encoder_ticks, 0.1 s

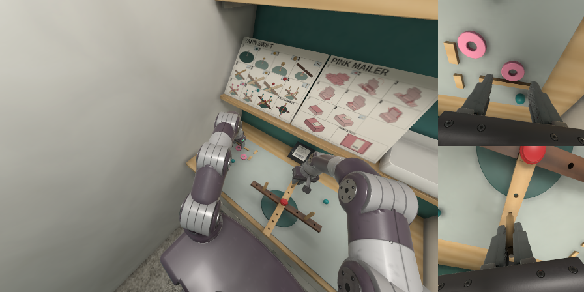R joints -24 38 27 70 1 37 -8, 525 21 139, 13 7 -99, -51 86 0, 13. L joints 28 57 19 60 16 29 -40, 579 427 65, 30 1 -95, -2 100 0, 57. Torso joints 800. Base. Camera 0 57 813, 47 46 -75, 70 -72 0
1776,2477,2354,2839,2064,2469,1957,13,2363,2700,2267,2729,2233,2374,1593,57,800,0,0,2048

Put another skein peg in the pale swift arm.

1776,2479,2354,2839,2064,2468,1957,0,2363,2700,2267,2729,2233,2374,1593,57,800,0,0,2048
